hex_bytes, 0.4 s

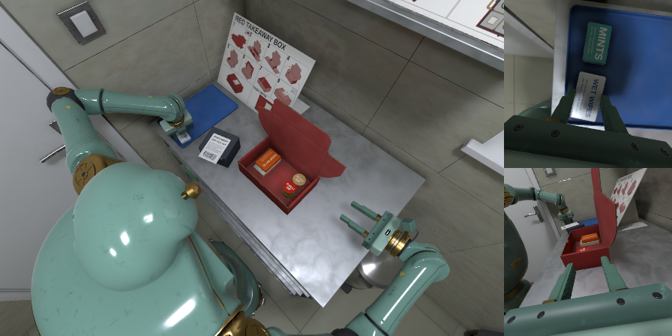R 262 688 202, -69 22 69, 70 -1 71, 45. L -327 793 579, -16 97 20, 81 1 58, 44. Base. Camera 1670, -4 89 46, 100 4 0

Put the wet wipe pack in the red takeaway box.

8008008008008008009758A880E4BF7E87FC839AAA800800800
